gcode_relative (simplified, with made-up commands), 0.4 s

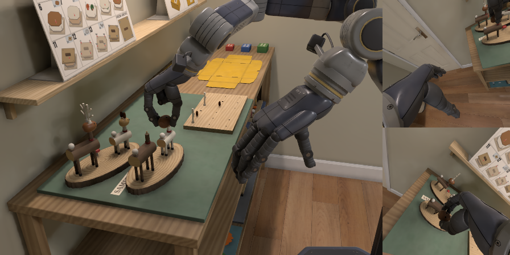R 583 125 191, -1 -1 -100, 94 -33 -1, 20, tips 15 27 124, 23 63 125, 6 62 125, -10 42 56, -22 41 51. L 374 381 233, 0 0 -100, -99 -17 0, 96, tips 15 12 123, 21 -106 124, 4 -106 125, -13 -107 122, -28 -104 102. Base. Camera 475 897 565, 5 -89 -45, -100 -4 -3

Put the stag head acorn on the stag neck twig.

T1 G91 G1 X45.9 Y-37.4 Z-9.6 A0.3 B0.9 C-2.1 S5.7
